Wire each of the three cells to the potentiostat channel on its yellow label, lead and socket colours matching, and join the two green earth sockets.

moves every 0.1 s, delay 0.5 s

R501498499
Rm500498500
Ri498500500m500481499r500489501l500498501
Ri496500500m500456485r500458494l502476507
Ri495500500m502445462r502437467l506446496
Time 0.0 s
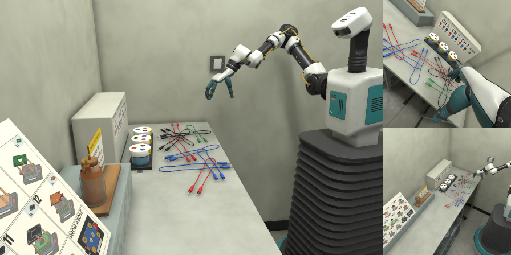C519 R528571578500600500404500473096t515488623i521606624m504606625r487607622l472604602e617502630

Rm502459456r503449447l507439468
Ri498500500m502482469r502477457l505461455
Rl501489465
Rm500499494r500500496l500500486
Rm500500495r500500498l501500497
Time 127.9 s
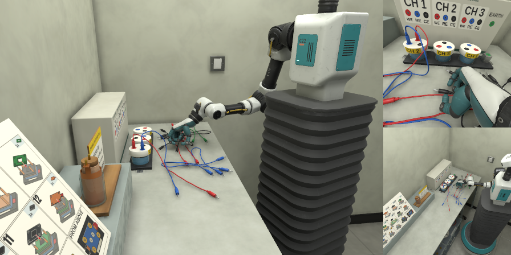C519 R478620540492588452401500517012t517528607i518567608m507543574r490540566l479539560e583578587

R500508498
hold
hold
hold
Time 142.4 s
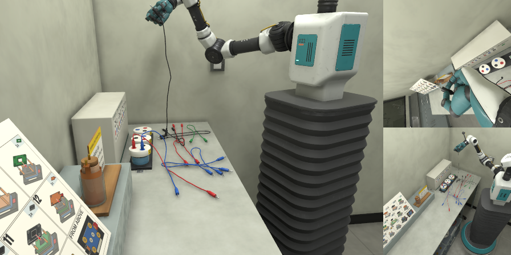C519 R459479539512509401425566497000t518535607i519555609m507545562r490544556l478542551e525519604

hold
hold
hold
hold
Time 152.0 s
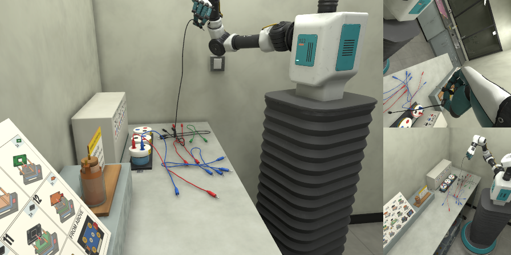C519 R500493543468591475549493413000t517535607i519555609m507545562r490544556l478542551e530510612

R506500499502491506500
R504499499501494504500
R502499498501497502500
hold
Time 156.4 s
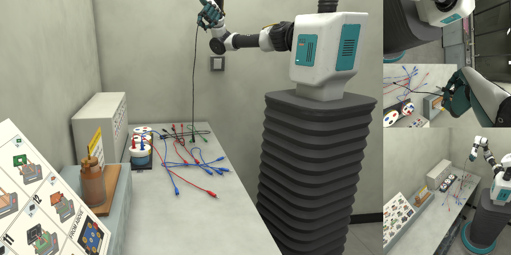C519 R505494543457585468573512432000t517535607i519555609m507545562r490544556l478542551e531509613

hold
hold
hold
hold
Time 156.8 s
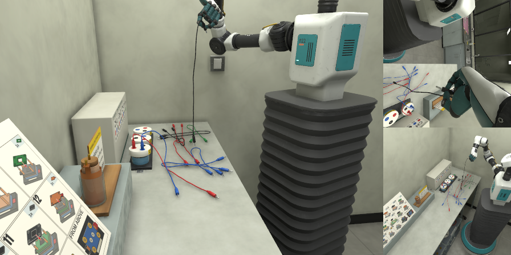C519 R505494543457585468573512432000t517535607i519555609m507545562r490544556l478542551e531509613

hold
R500500499501501501500
R499503499503502501500
R498506501504504501500
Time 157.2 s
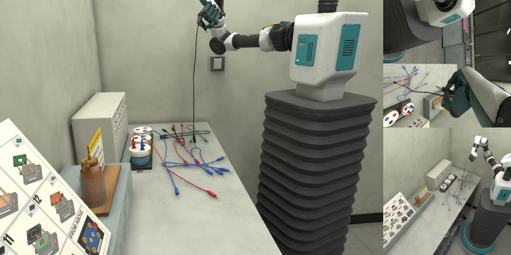C519 R505494543457585468573512432000t517535607i519555609m507545562r490544556l478542551e531509613

R498508501505505501500
R498509503506506502500
R497510503507506502500
R497511503508507502500
R496513503508508502500
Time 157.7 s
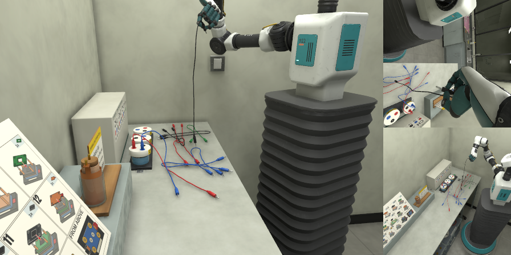C519 R505495543456585471571514431000t517535607i519555609m507545562r490544556l478542551e532509614

R495514504508509502500t502513493
R495515505508510502500
R495517506509511501500
R494518506509513500500
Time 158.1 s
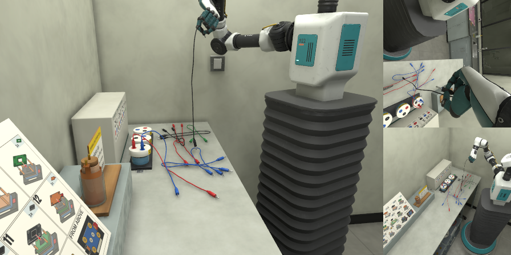C519 R503499545452586481566521428000t517535607i519555609m507545562r490544556l478542551e533509615

R493519506508515499500
R493519506506516497500
R492519506505518496500
R489519504503521497500
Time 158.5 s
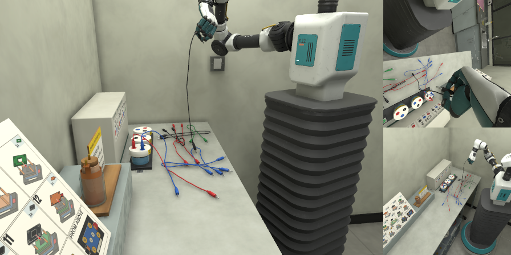C519 R501506548449586498555531423000t517535607i519555609m507545562r490544556l478542551e534510616

R485520499501523500500t502514492i503487491
R482519494498523503500t503517490i504484489
R476519488494524508500t503519488i504482487
R470518485492524513500t503521486i504480485
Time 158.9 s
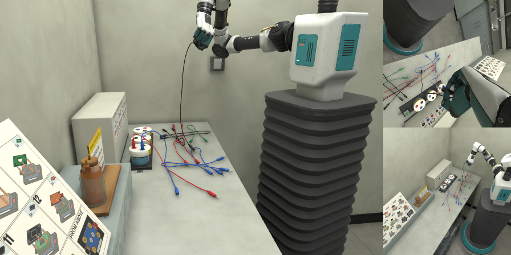C519 R498516553453586520537539416000t517535607i519555609m507545562r490544556l478542551e534515615

R469518486491523516500t503523484i505479483
R470518491492521518500t504525482i506477481
R474518501495520519500
R478518510498519520500t504525483
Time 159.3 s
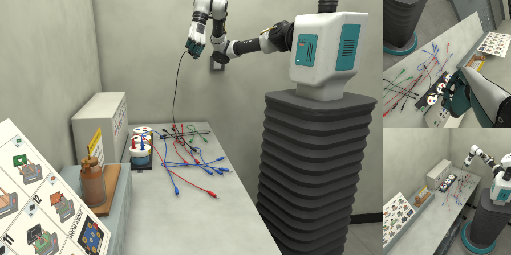C519 R493524554461586532512540409000t517535607i519555609m507545562r490544556l478542551e533522612

R483517519502518522500
R488516525506516523500
R495512528510514522500
R500508530514513522500
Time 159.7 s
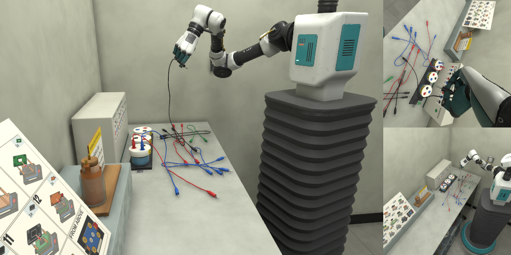C519 R480532550456582536474527407000t517536606i519555609m507545562r490544556l478542551e534539603

R506503530519510521500
R510500529524507520500
R515495522527503519500
R519492515528501517500
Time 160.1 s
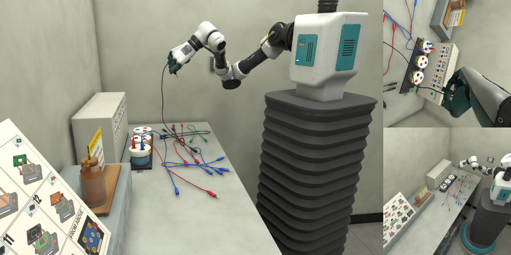C519 R472539558445568549445515418000t517536607i519555609m507545562r490544556l478542551e545553602

R521491508528498516500
R522492502528497514500
R522493495528494512500
R519497489526493510500
